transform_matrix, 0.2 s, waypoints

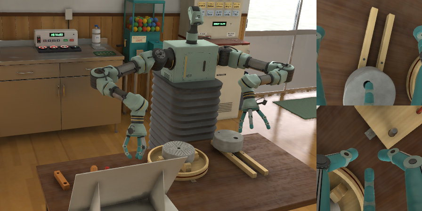R 472 -494 98, 37 -15 -92, -89 -35 -30, 36, tips 0 -29 147, 22 13 146, -21 12 147. L 509 127 176, 54 -8 -84, 60 -67 45, 142, tips 0 82 147, 71 -41 147, -71 -41 147. Base. Camera 1938 -1102 958, -84 40 -36, 41 91 7
right matrix: 0.279 -0.886 0.371 0.472 -0.923 -0.353 -0.150 -0.494 0.264 -0.301 -0.916 0.098; gripper: 0.036; thumb: 0.000 -0.029 0.147; index: 0.022 0.013 0.146; middle: -0.021 0.012 0.147
left matrix: 0.596 0.595 0.539 0.509 0.741 -0.667 -0.082 0.127 0.310 0.448 -0.838 0.176; gripper: 0.142; thumb: 0.000 0.082 0.147; index: 0.071 -0.041 0.147; middle: -0.071 -0.041 0.147
base: 0.000 0.000 0.000

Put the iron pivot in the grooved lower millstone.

right matrix: 0.272 -0.913 0.303 0.477 -0.934 -0.326 -0.145 -0.519 0.231 -0.244 -0.942 0.095; gripper: 0.020; thumb: 0.000 -0.023 0.145; index: 0.011 0.007 0.142; middle: -0.009 0.005 0.143
left matrix: 0.591 0.572 0.569 0.513 0.730 -0.679 -0.076 0.146 0.342 0.460 -0.819 0.181; thumb: 0.000 0.081 0.147; middle: -0.070 -0.041 0.147
